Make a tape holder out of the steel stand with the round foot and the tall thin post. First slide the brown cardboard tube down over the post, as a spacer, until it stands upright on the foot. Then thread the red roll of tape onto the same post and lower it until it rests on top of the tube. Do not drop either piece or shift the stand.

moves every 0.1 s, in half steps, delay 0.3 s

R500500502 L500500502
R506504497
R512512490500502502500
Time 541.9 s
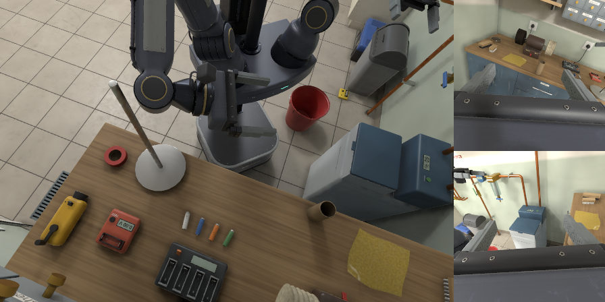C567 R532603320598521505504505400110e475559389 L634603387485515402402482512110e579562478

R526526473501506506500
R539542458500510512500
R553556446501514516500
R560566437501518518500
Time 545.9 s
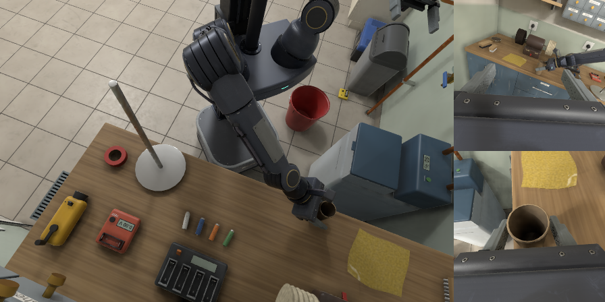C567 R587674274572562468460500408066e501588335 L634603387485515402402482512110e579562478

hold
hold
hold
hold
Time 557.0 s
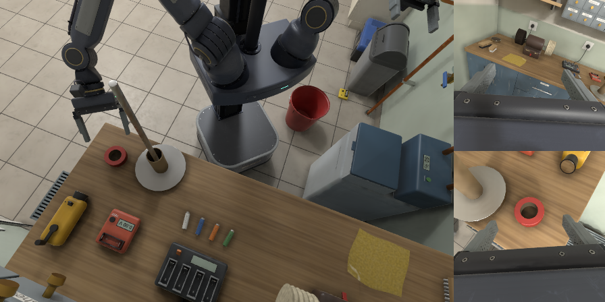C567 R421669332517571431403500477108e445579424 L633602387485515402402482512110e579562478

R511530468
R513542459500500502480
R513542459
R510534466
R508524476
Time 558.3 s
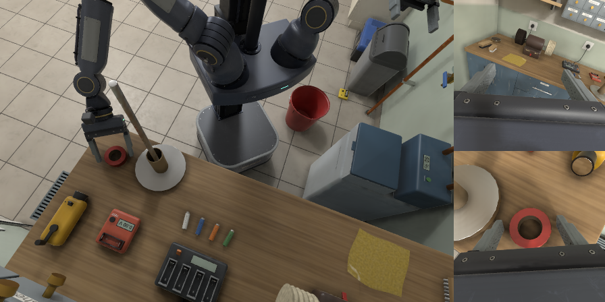C567 R425682320516571432403500476088e434588415 L633602387485515402402482512110e579562478

hold
hold
hold
R500500500500500500495
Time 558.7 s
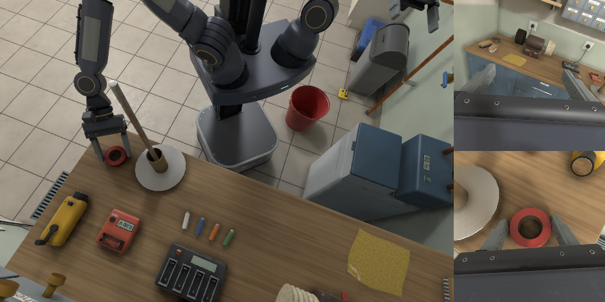C567 R425681320516570431403499476065e434588416 L633602387485515402402482512110e579562478

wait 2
R502486500
R502468500
R502440500
R502416502500498500500
R506398501500496500500e560440504
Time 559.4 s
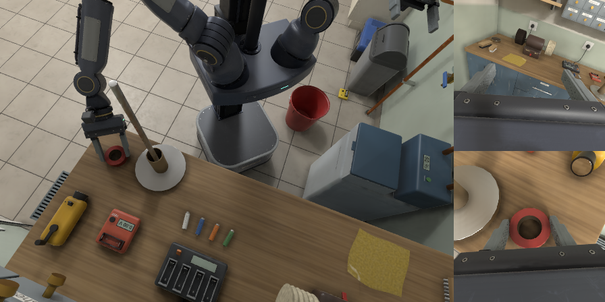C567 R425681320516570431403499476065e435588416 L633602387485515402402482512110e579562478

R508388501
R512384500500496500500
R514384500
R516384499500494498500
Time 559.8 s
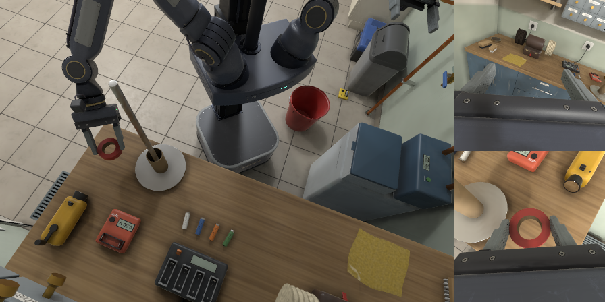C567 R425668320517571431403499476065e444577416 L633602387485515402402482512110e579562478

R516386499498494498500e549474512
R514384500498494498500e536484522
R514382501e529490523
R514386500500494500500e522494519
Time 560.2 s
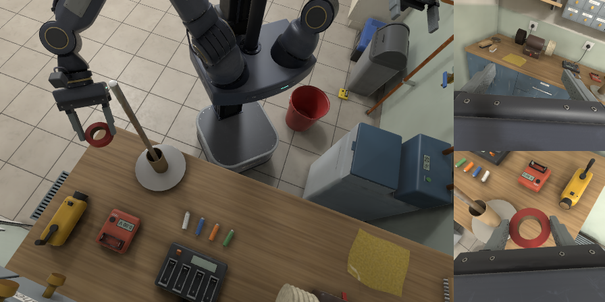C567 R428641320519571432404499473065e460565415 L634603387485515402402482512110e579562478

R514384500500494500500e515496514
R514384500500494500500
R516384501
R516386501498496498500
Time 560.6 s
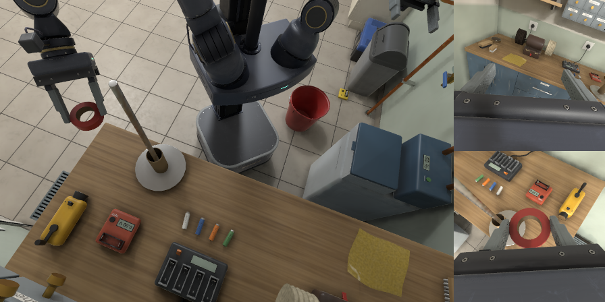C567 R431617320521571433405499470065e467562419 L634603387485515402402482512110e579562478

R516386499498494498500
R526388495500494500500
R543400488500494500500
R566422480500494500500
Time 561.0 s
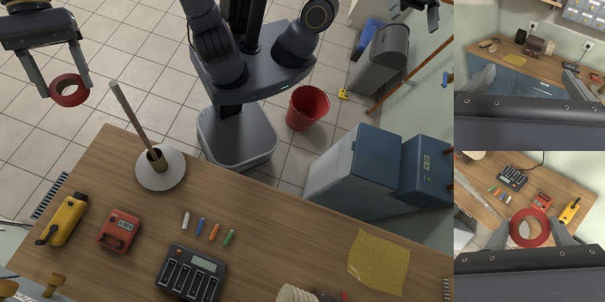C567 R434593320523571433406500467065e469561419 L634602387485515402402482512110e579562478

R585450473
R592480469500496500500
R588500470
R567508478
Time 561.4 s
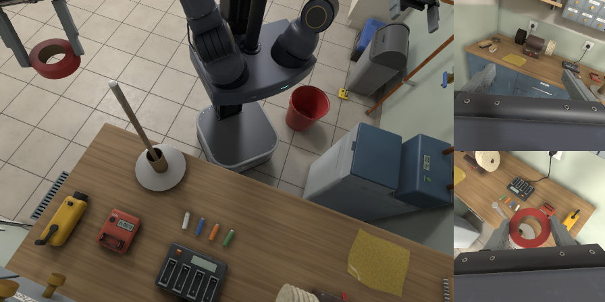C567 R442573318526571435407500463065e470560414 L633602387485515402402482512110e579562478

R540506487498498498500
R519502495
hold
hold
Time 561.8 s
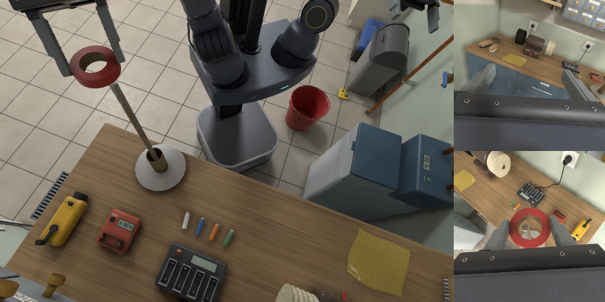C567 R459571312527571435408499461065e471560417 L634603387485515402402482512110e579562478

hold
R502510500
R502522500
R500534500
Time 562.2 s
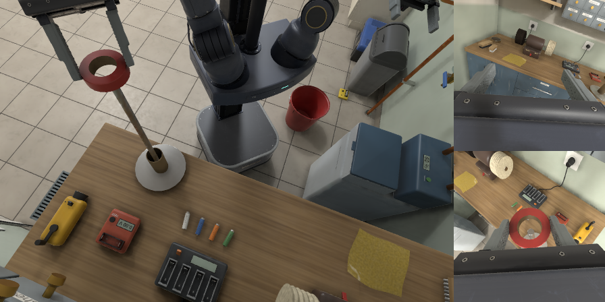C567 R462571311528570435408500460065e471560417 L634602387485515402402482512110e579562478

R498544502e493508518
R500556502
R502570502
R500586500500500502500
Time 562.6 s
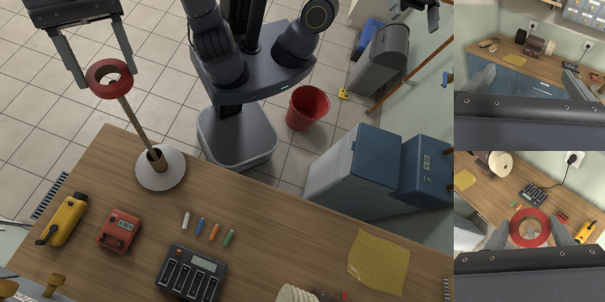C567 R462576311528570435408500460065e471560419 L634603387485515402402482512110e579562478

R500598500
R500602502
R500604502
R502604502e487504498
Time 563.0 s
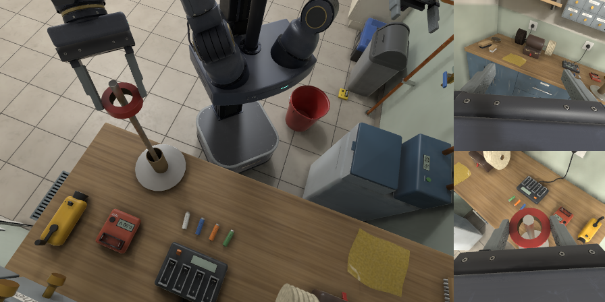C567 R462593311528571435408499460065e470562423 L634602387485515402402482512110e579562478

R502606500
R502604500
R500606502
R500604502
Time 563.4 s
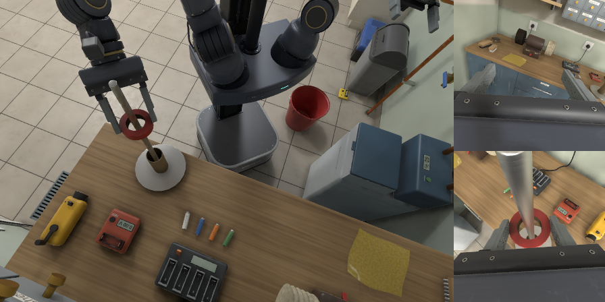C567 R462615311528571435408499460065e469563424 L634602387485515402402482512110e579562478

R500600502e477504461
R500590500
R502572500
R500548502
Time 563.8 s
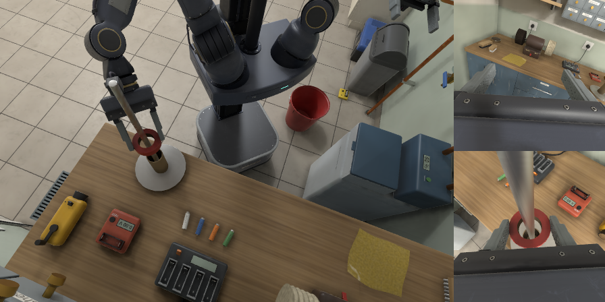C567 R462638311528571435408499460065e466563418 L634602387485515402402482512110e579562478

R500528502
R500518502
R500512500
R500506500
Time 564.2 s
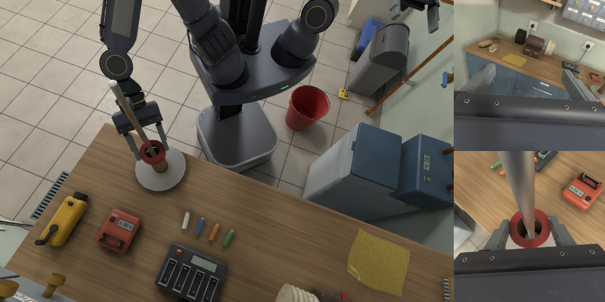C567 R462651311528571435408499460065e461564411 L634602387485515402402482512110e579562478

hold
hold
R502500500500500500524
hold
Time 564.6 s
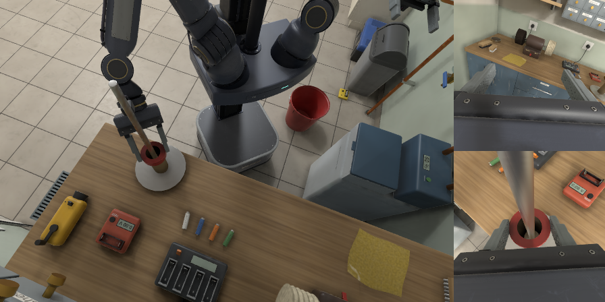C567 R462654311528571435408499460065e460564410 L634602387485515402402482512110e579562478

hold
hold
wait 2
R500498502500500500507
R496494511
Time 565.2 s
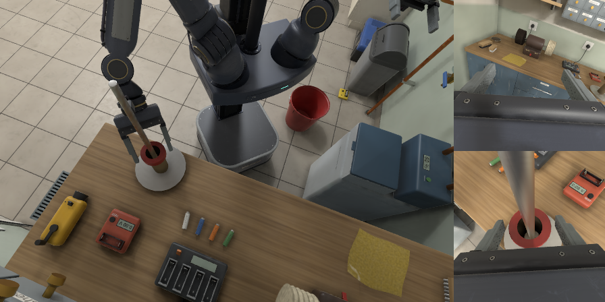C567 R462654311528571435408499460083e460564410 L634603387485515402402482512110e579562478

R492486522500500500507
R485472541
R478462557500500500507
R473456568
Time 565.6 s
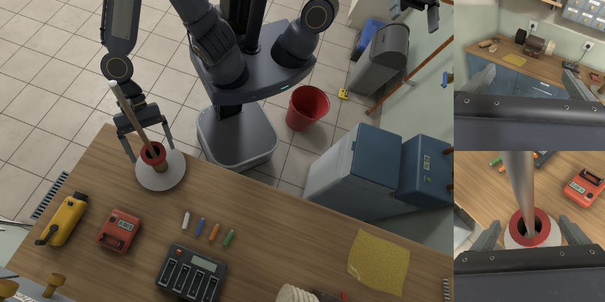C567 R461653313528571435408499460102e460564410 L634602387485515402402482512110e579562478

R472456570
R471456568e528514576
R476460561
R482468546
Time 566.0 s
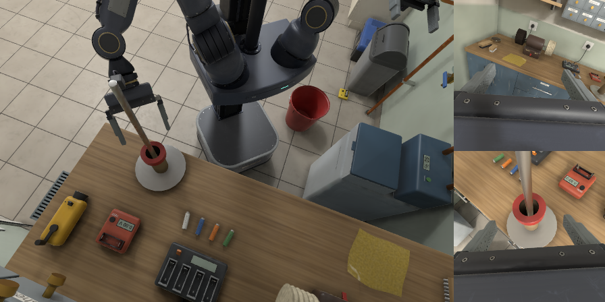C567 R456645325527571435408499460110e464565423 L634602387485515402402482512110e579562478

R489480530
R496490513
hold
hold
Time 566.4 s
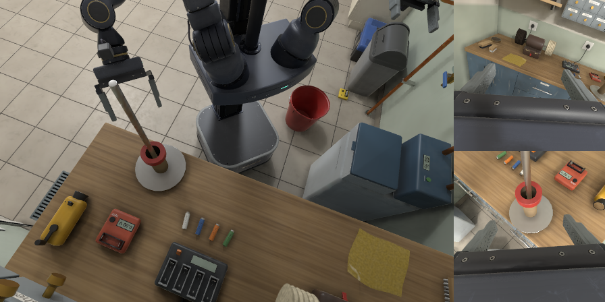C567 R451638336527571435408499460110e470567437 L634602388485515402402482512110e579562478

hold
R500500500
hold
hold
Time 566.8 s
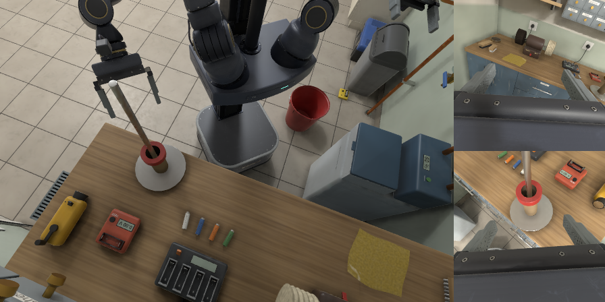C567 R451637337528571435408499460110e471567438 L634602388485515402402482512110e579562478

hold
hold
hold
hold
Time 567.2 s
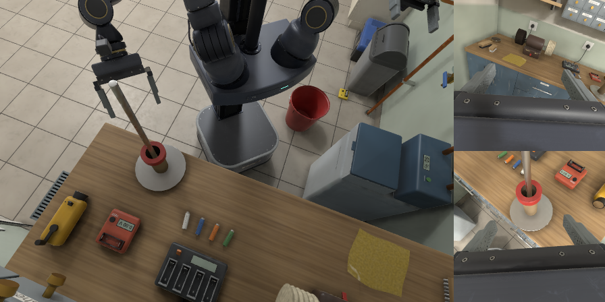C567 R451637337528571435408499460110e471567438 L634602388485515402402482512110e579562478

hold
hold
hold
hold
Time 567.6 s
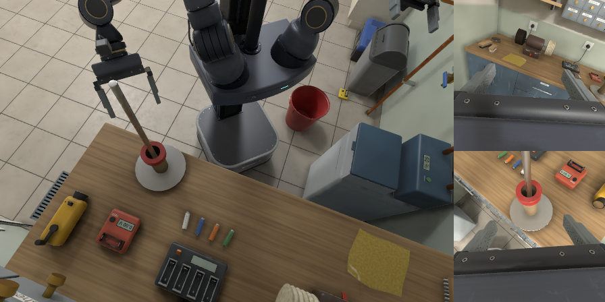C567 R451637337528571435408499460110e471567438 L634602388485515402402482512110e579562478

done
